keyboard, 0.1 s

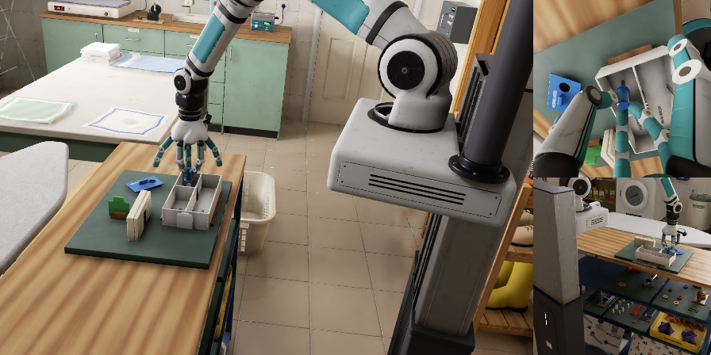R -166 600 1212, 0 100 0, 21 0 -98, 14, tips 0 -14 146, 89 -29 145, 10 13 146, -9 12 146, -89 -29 145. Camera 1582, 4 45 89, 100 -9 0

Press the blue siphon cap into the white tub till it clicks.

> x13
